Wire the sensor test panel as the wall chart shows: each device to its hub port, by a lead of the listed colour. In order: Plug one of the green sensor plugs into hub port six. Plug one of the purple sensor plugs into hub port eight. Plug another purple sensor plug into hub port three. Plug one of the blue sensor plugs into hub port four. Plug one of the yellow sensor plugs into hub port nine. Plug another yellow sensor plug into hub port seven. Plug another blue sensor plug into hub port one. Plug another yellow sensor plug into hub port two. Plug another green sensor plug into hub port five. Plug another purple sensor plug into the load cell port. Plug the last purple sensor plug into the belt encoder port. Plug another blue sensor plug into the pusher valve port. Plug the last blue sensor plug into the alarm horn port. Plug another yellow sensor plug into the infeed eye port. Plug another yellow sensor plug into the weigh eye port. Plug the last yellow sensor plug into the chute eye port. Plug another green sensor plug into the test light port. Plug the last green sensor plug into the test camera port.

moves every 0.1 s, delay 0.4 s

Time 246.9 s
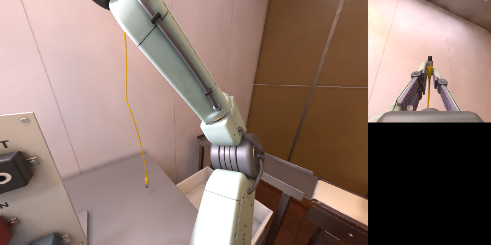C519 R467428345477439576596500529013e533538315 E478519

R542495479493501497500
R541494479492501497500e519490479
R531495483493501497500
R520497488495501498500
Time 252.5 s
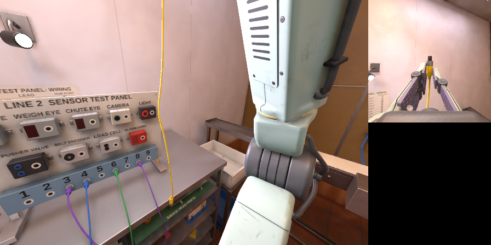C519 R494435333473468591596499528013e546534303 E478519

R503553499474491495500e525505478
R503555497473490494500e527505474
R502558496472490493500e521507480
R499560497473489492500e517509485
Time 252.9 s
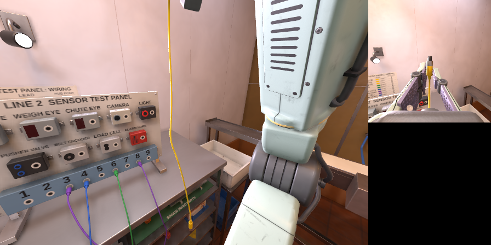C519 R496453334466493594594504534013e549537303 E478519

R496562500474489491500e517510484
R495562502476489491500e517509483
R494562504477490490500e515508483
R492562507480490490500e509510494
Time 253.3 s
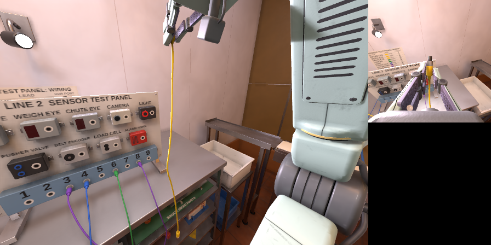C519 R497476333455530584589511544013e559540294 E478519

R490561510482491490500e503512506
R488561513484493490500e503509504
R487559514486494489500e501507505
R487558516488495489500e498510512
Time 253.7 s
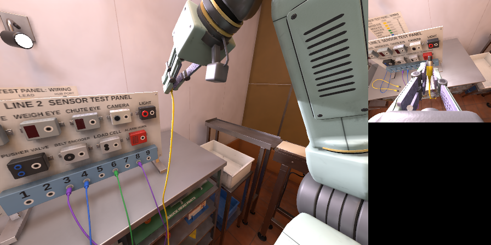C519 R495502334450562561584516552013e566545288 E478519

R486558519489495490500e494513519
R485556521490496490500e492512521
R485556522491497490500e490510521
R484553523493498489500e489508521
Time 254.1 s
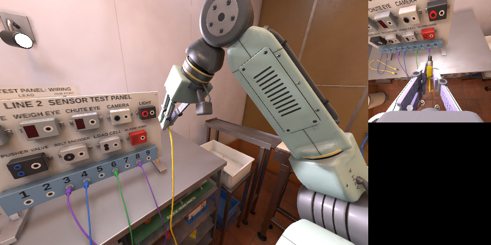C519 R490527339455580540581517557013e567549289 E478519

R484554525494498489500e486507522
R482553526495498490500e484507523
R482552528496499490500e481507524
R482546528498500491500e479505524
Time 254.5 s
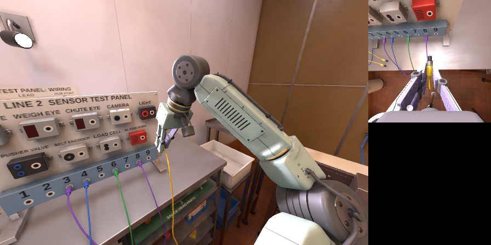C519 R484551347466591524579514559013e564554298 E478519

R483539527499500492500e479504522
R486528522500500494500
R490517517500501496500
R494507510
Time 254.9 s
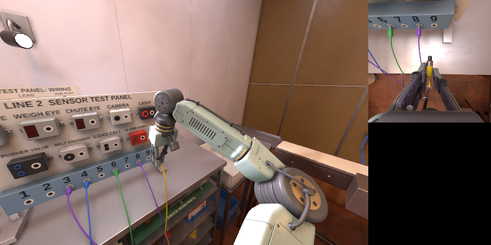C519 R477573358480597515579507561013e557557307 E478519

R497502505
R499501502
hold
hold
